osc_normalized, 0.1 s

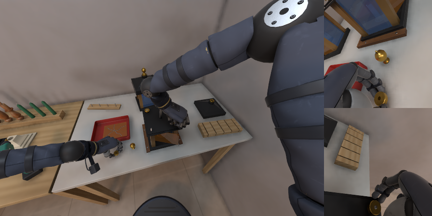R 445 -68 178, 0 0 -100, -19 -98 0, 31, tips 15 24 125, 24 70 125, 7 69 126, -10 40 66, -21 39 60. L 375 244 15, 2 1 -100, -78 63 -1, 17, tips 15 -31 124, 24 -64 125, 6 -64 125, -10 -43 56, -22 -42 51. Base. Head 0 45. Camera 131 0 591, 71 0 -70, 0 -100 0

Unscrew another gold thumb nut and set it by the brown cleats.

[0.000, 0.000, 0.000, 0.000, 0.000, 0.000, 0.59, 0.000, 0.000, 0.000, 0.000, 0.000, 0.000, 0.000, 0.000, 0.000, 0.000, 0.000, 0.000, 0.000, 0.000, 0.000, 0.000, 0.000, 0.000, 0.000, 0.000, 0.000, 0.92, -0.004, 0.035, 0.010, 0.003, -0.019, 0.003, 0.000, -0.019, 0.006, 0.000, 0.000, 0.000, 0.000, 0.000, 0.000, 0.000, 0.000, 0.000, 0.000, 0.000]
